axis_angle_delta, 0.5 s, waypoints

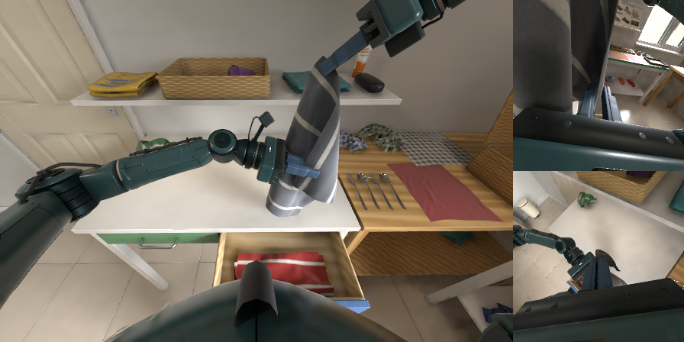R 465 -125 1323, 43 56 -71, 77 -63 -3, 2. L 418 -128 1123, -13 -97 -21, -99 13 0, 13. Base. Head 0 43. Camera 112 0 1404, 73 0 -68, 0 -100 0

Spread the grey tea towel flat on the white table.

right position: 0.0 0.0 0.0; rotation: 0.16 -0.06 0.99 0.1; gripper: 0.0
left position: -0.1 0.7 -3.1; rotation: 0.84 -0.50 0.19 0.1
base: 0.0 0.0 0.0
head: 0.1 -0.2
